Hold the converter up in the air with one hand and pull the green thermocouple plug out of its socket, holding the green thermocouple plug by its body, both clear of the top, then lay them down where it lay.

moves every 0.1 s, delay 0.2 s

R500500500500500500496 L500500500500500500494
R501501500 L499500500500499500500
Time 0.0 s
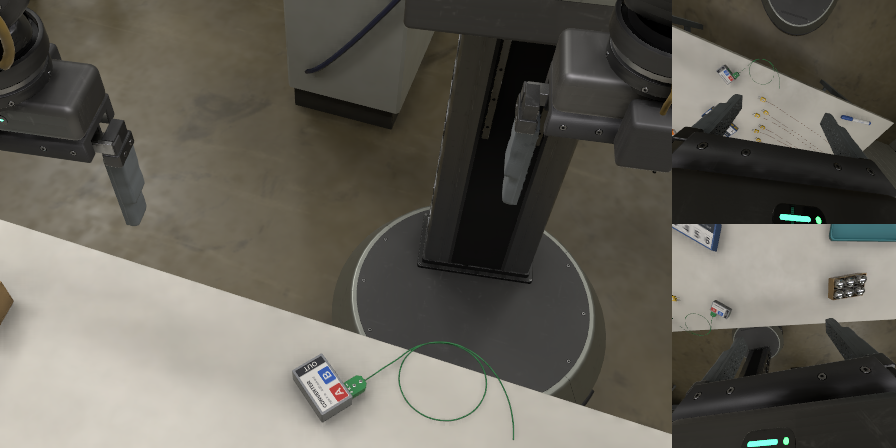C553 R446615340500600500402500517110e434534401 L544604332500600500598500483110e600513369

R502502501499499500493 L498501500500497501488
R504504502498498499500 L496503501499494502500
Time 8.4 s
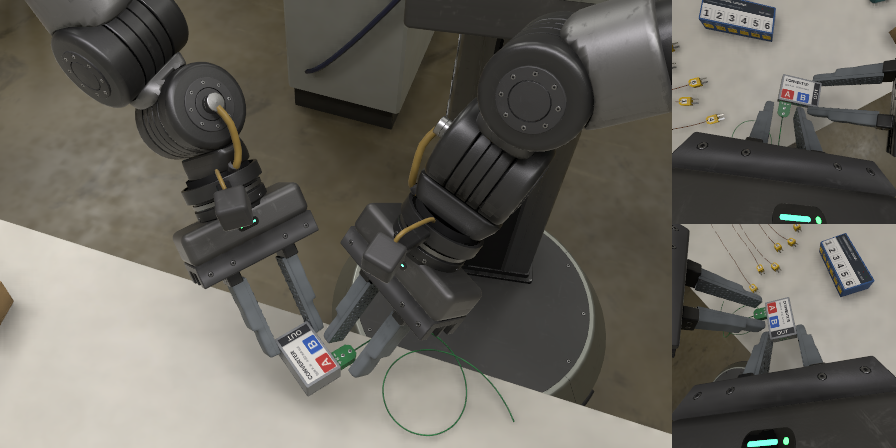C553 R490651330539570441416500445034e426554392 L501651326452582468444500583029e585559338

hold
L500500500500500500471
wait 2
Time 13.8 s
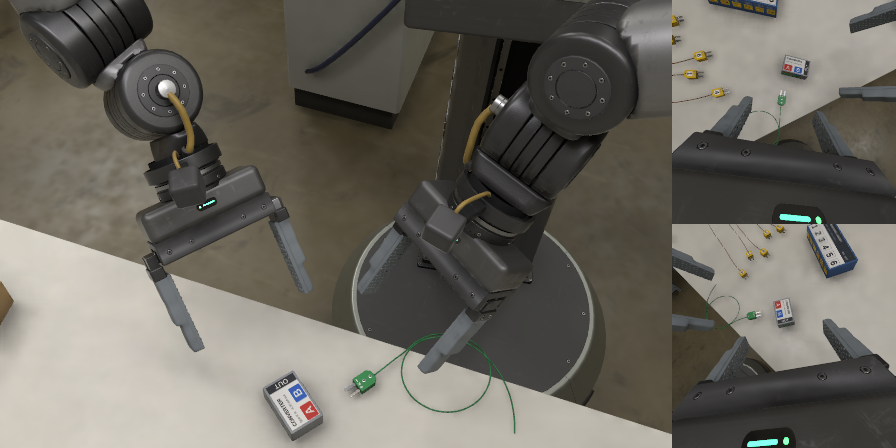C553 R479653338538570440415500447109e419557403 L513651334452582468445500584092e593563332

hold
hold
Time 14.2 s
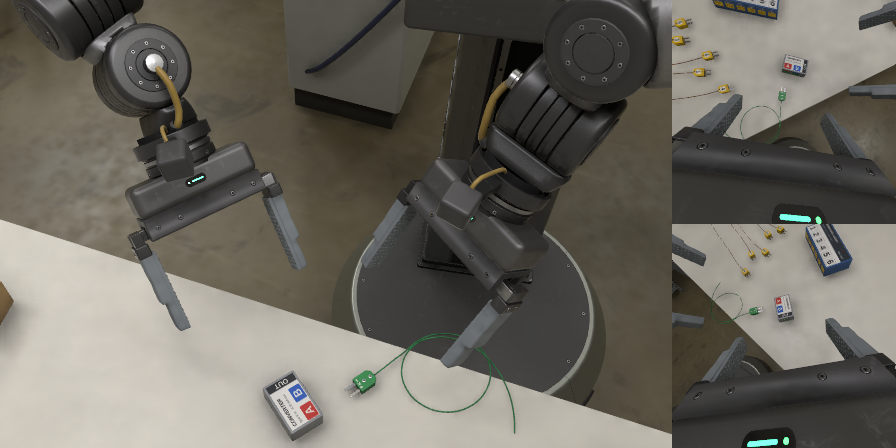C553 R477650341538570440415500447110e417555409 L515647335452582469445500584110e595558333

hold
L501500500
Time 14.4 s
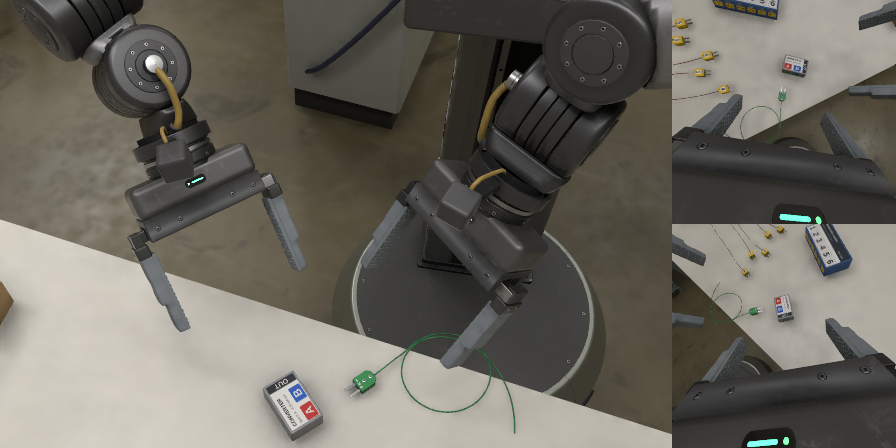C553 R477650341538570440415500447110e417555409 L515647335452582469445500584110e595559333

hold
hold
L500500500
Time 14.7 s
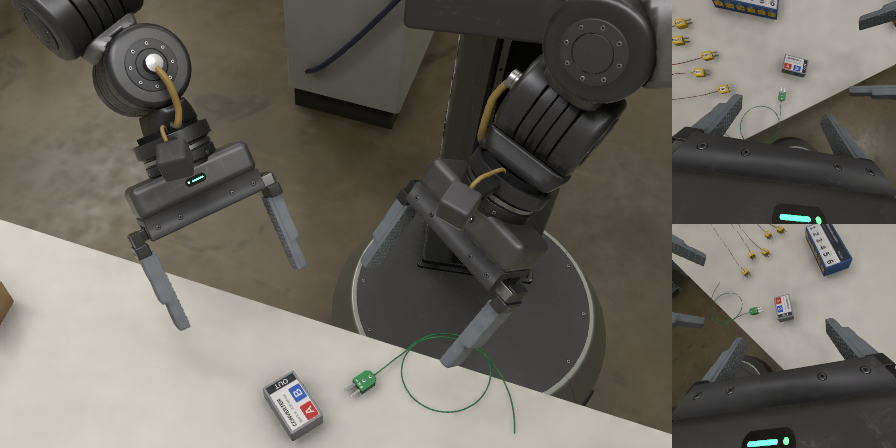C553 R477650341538570440415500447110e417555409 L515647335452582469445500584110e595559333

hold
hold
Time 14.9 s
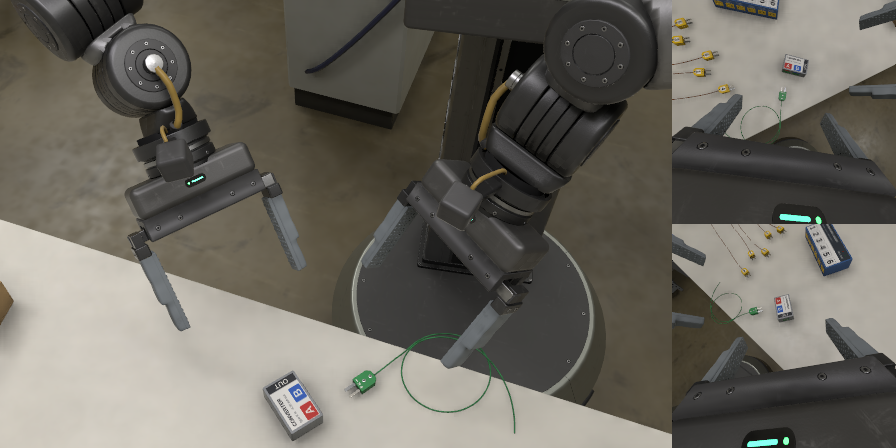C553 R477650341538570440415500447110e417555409 L515647335452582469445500584110e595559333

hold
hold
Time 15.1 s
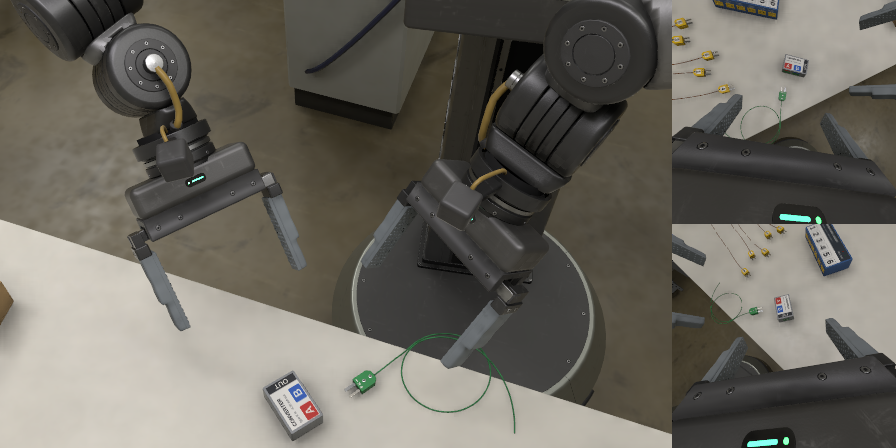C553 R477650341538570440415500447110e417555409 L515647335452582469445500584110e595559333

hold
hold
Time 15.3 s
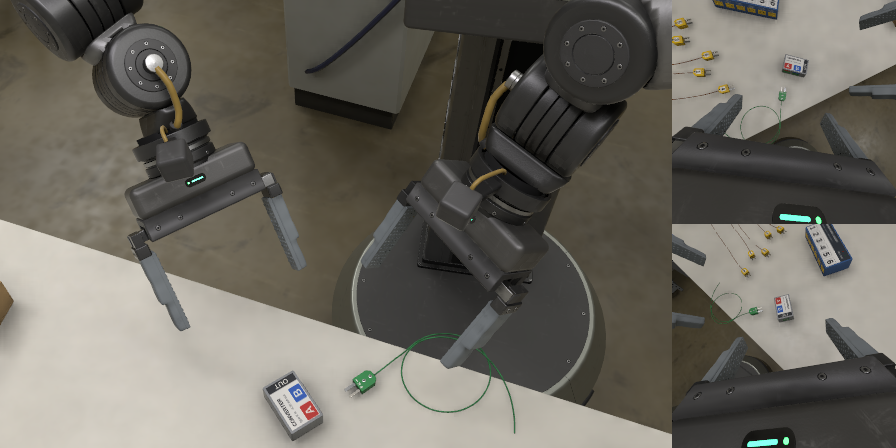C553 R477650341538570440415500447110e417555409 L515647335452582469445500584110e595559333

hold
hold
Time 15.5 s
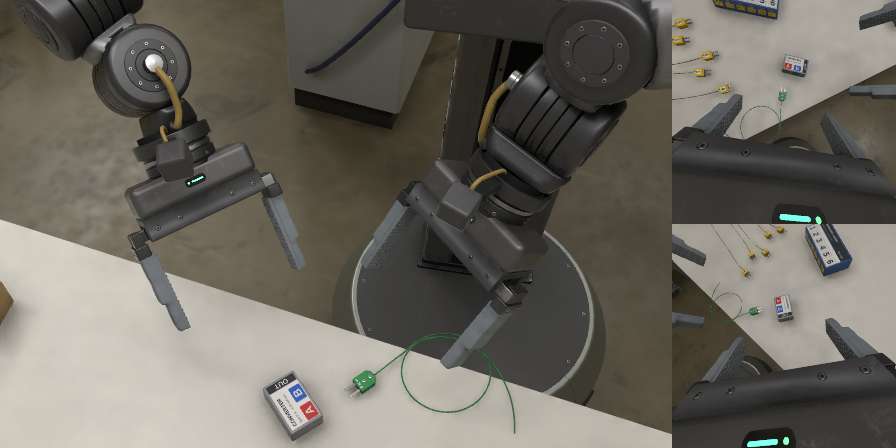C553 R477650341538570440415500447110e417555409 L515647335452582469445500584110e595559333

done
